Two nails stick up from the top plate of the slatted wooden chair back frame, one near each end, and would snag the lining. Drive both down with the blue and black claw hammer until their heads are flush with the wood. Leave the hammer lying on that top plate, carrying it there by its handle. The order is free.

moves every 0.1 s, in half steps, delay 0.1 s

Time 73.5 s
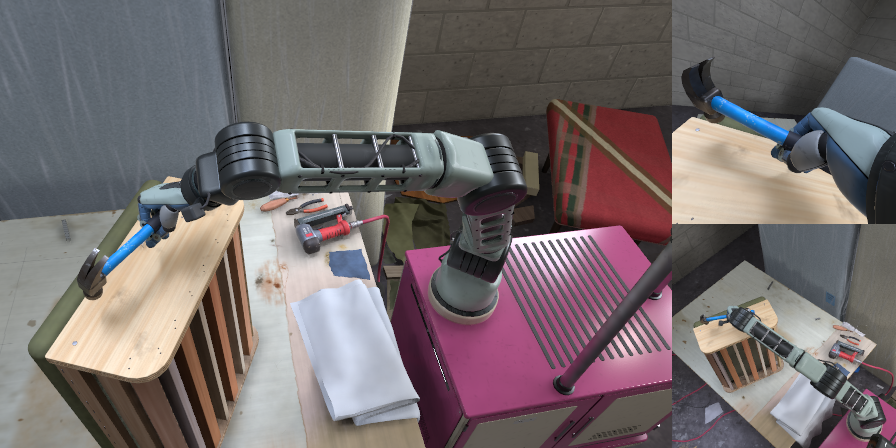C547 R439650375470593480412480542000t512541601i518538604m505541603r491535599l477540591e573638409

R502516520523484514500
R501512518521482515500
R500512515521482515500
R498510515521482517500
R498512513516482518500
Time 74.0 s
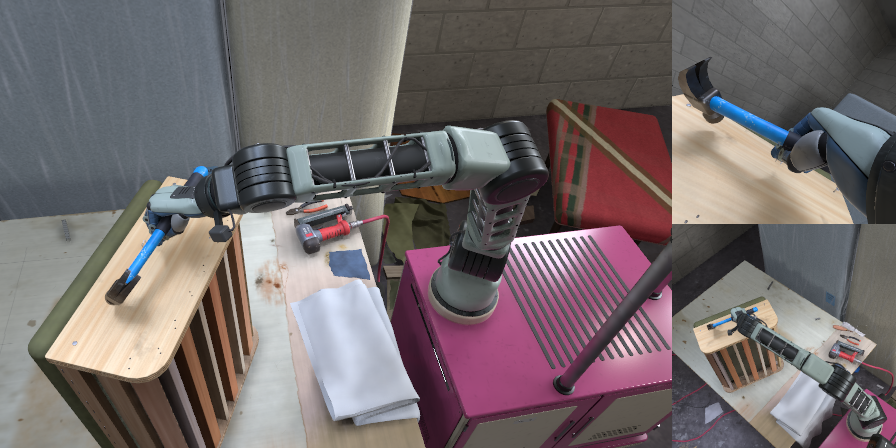C547 R438655380461592494410463523000t512541601i517538604m505541603r491535599l477540591e579636412

R495514512510480520500
R493514510508478523500
R492510509504480522500
R495504505500488515500
R501500502501496502500t505522486i498487493m500493497
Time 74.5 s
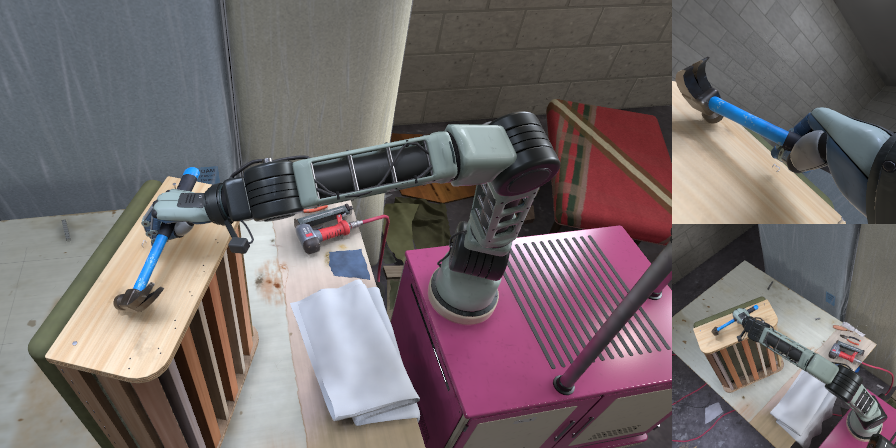C547 R435660383444583495417444499000t511541601i517537604m505541604r491535599l477540591e584633415

R506502498499502490500t502508496i499496498m500498499
R510504499497506482500t500499500i500501500m500501500r500501500l500501500
R514504498497508476500t500498500i500502500m500502500r500502500l500502500
R514504498497508476500t500497500i500504500m500504500r500504500l499503500
R514506498497508476500t500495500i500505500m500505500r500505500l500503500
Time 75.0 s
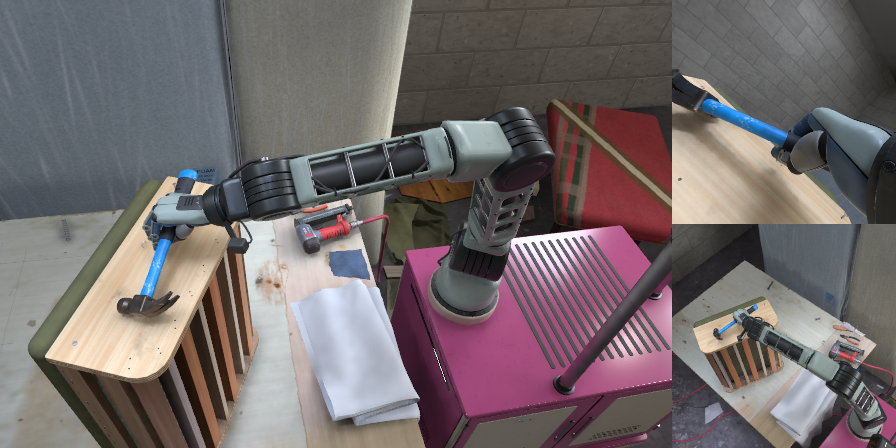C547 R436661382453588497412453502000t511540601i518538604m505542603r491536599l477541591e581633418

R513508496497508476500t500495501m500503500l499503500
R513506496497508476500t500493501i501504501m500503501l500503500
R513506496500506477500t500487503i501510502m500506502r499508501l500509501
R508502498500504485500t501482504i502512503m499508502r499509502l501511500
Rt503483504i500510502r499510502l500508501
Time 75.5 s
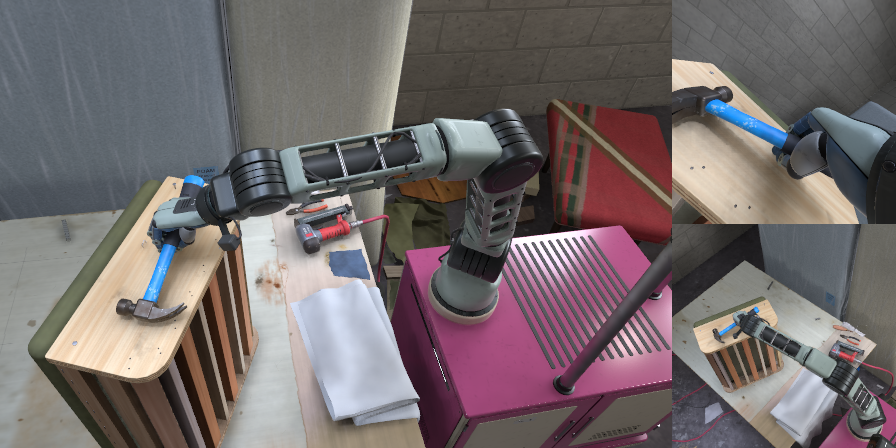C547 R440664381473596498404474509000t510535601i518544604m505548604r490542599l476547591e576634417

Rt503488503r500507502l500505500
R504496501t503490501i499506500m499505500r500507501l500506500
Rt502488499i499512500m500512500r500512500l500511500
Rt500496499i499510500m500510500l501510500
Rt499501500m500507500r500508500
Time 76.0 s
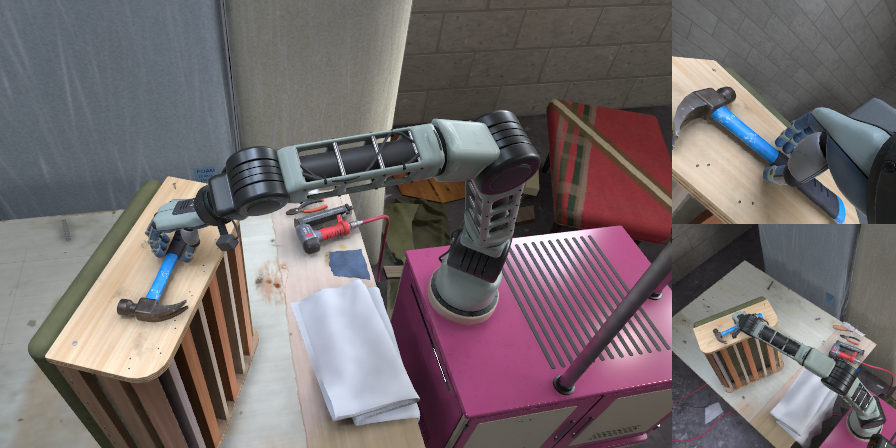C547 R440664381476597498403476510037t514511605i518560606m503560605r490560602l476563592e576635417

hold
Rt499503500
hold
hold
R505500524499504488500
R509502545498510478500
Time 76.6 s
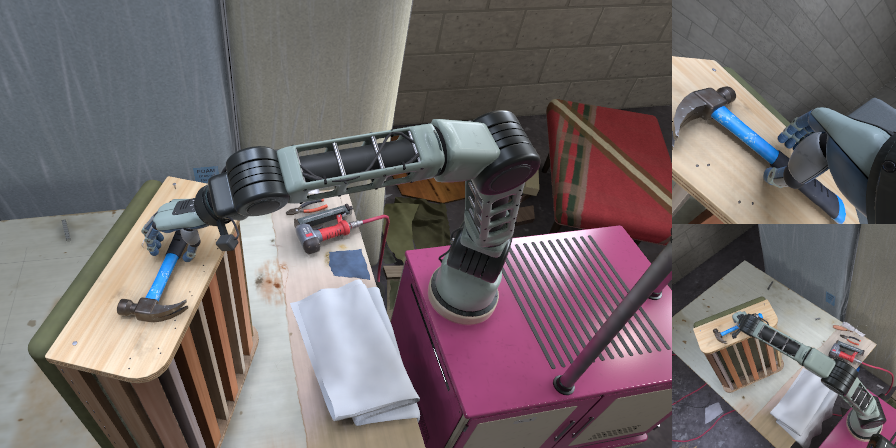C547 R441665382477597499403477510038t513514605i517564606m503565605r490565602l477567592e575635418

R511502553497510474500
R511500547497508476500
R508500529500506485500
R505498509500502494500
hold
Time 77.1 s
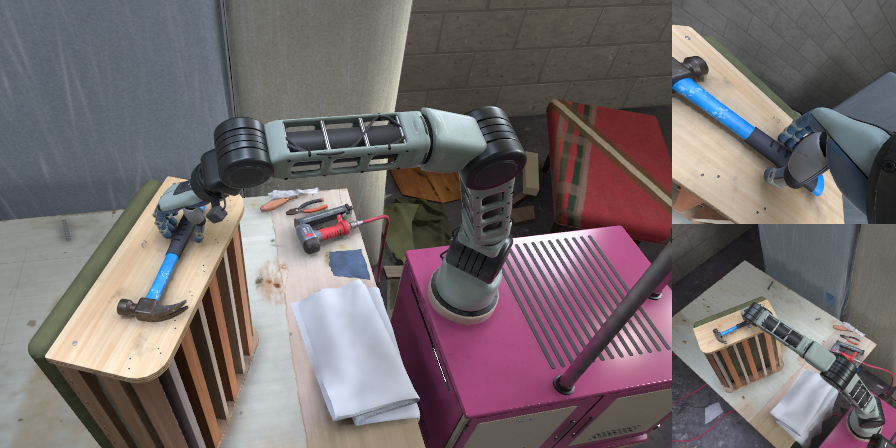C547 R443666392495600498402496518038t513514605i517564606m503565605r490565602l477567592e571635420

hold
hold
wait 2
R504498499
hold
hold
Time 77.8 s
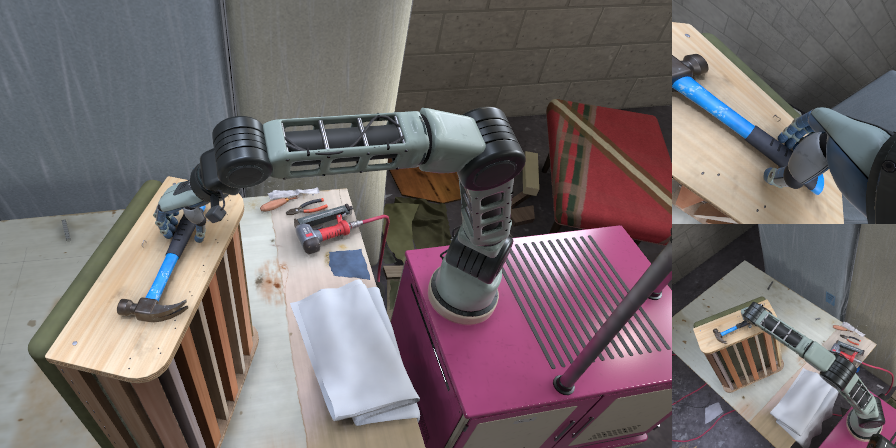C547 R443666392496600498402496518038t513514605i517564606m503565605r490565602l477567592e571635420

hold
R502500501
R502504501
R502506501
R502506501
R502498501
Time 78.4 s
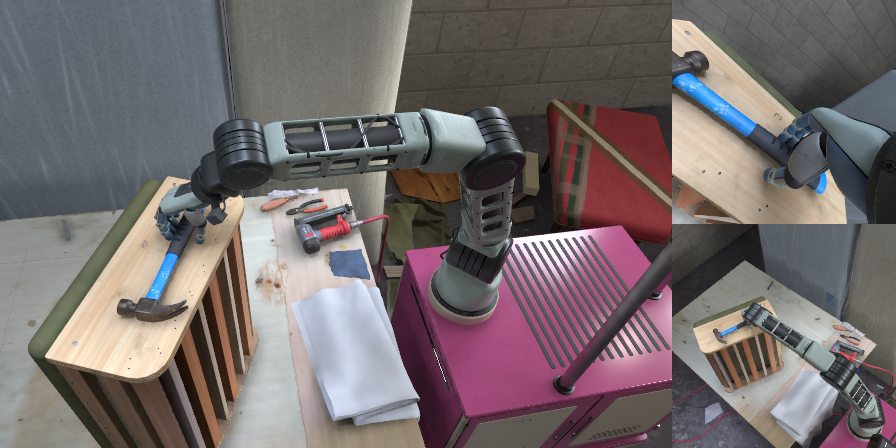C547 R443667393496600498402497518038t513514604i517564606m503565605r490565602l477567592e571635420

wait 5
R502500499t500502500i500497500m500498500r500498500l500498500
R502502499t500505499i500496499r500493500l500493500
R502504501t501518497i500490498m500495499
Rt503532490i500484496m500491498r500496499l500495500
R500504500t504539484i500480494m500489497r500495499l500497500
